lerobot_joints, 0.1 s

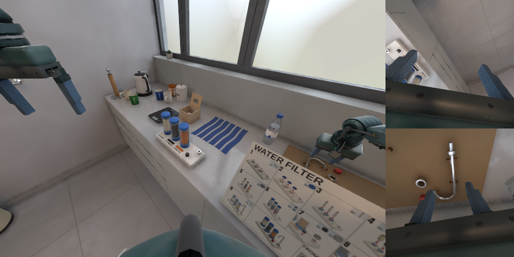R joints 80 77 -93 78 -100 67 -136, 471 -573 151, 19 -17 -97, 64 77 -1, 54. L joints 143 61 -114 103 -60 107 -138, 379 316 454, 0 0 -100, 0 100 0, 110. Torso joints 459. Base. Camera 115 -1 599, 79 -1 -62, -1 -100 0
{"right_j1.pos": 80.3, "right_j2.pos": 76.7, "right_j3.pos": -93.0, "right_j4.pos": 78.2, "right_j5.pos": -100.4, "right_j6.pos": 67.0, "right_j7.pos": -135.7, "right_grip.pos": 49, "left_j1.pos": 143.4, "left_j2.pos": 61.0, "left_j3.pos": -114.0, "left_j4.pos": 103.3, "left_j5.pos": -60.4, "left_j6.pos": 107.3, "left_j7.pos": -138.5, "left_grip.pos": 100, "t1.pos": 458.8, "forward.pos": 0.0, "left.pos": 0.0, "turn_left.pos": 0.0}

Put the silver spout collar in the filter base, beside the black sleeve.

{"right_j1.pos": 76.5, "right_j2.pos": 76.1, "right_j3.pos": -93.1, "right_j4.pos": 68.1, "right_j5.pos": -96.6, "right_j6.pos": 62.3, "right_j7.pos": -142.1, "right_grip.pos": 49, "left_j1.pos": 143.4, "left_j2.pos": 61.0, "left_j3.pos": -114.0, "left_j4.pos": 103.3, "left_j5.pos": -60.4, "left_j6.pos": 107.3, "left_j7.pos": -138.5, "left_grip.pos": 100, "t1.pos": 458.8, "forward.pos": 0.1, "left.pos": 0.1, "turn_left.pos": 0.0}
